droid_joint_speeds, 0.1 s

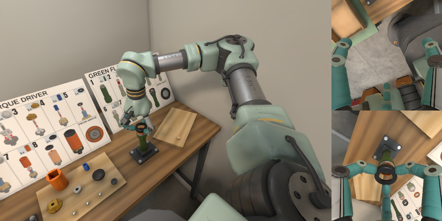R joints 108 54 -109 112 -112 99 -156, 452 -286 148, 0 0 -100, 100 1 0, 39, tips 0 -29 133, 23 12 132, -24 13 132. L joints 117 43 -59 133 -92 138 -38, 248 192 366, 0 0 -100, 0 -100 0, 142, tips 0 82 147, 71 -41 147, -71 -41 147. Torso joints 408. Base. Head -44 39. Camera 87 -60 575, 56 -54 -63, -70 -72 0

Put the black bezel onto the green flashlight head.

[-0.06, -0.01, -0.01, -0.01, -0.02, -0.05, 0.03, 0.83, 0.000, 0.000, 0.000, 0.000, 0.000, 0.000, 0.000, 0.000, 0.000, 0.00, 0.00, 0.00, 0.00, 0.00, 0.00, 0.00, 0.00, 0.000, 0.000, 0.000, 0.000, 0.000, 0.000, 0.000, 0.000, 0.000, 0.000, 0.000, 0.000, 0.00, 0.00, 0.00]
